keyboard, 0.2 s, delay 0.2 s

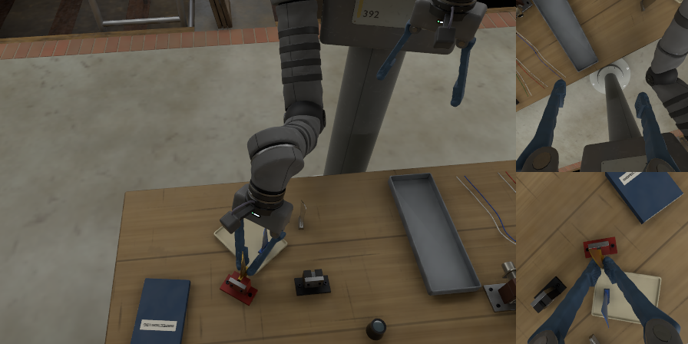R -26 726 328, -20 92 -35, -87 0 50, 6. L 293 489 576, 0 100 0, -85 0 52, 124. Camera 770, -1 79 61, 100 1 0

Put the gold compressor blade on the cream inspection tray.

R> d1 w2 x6
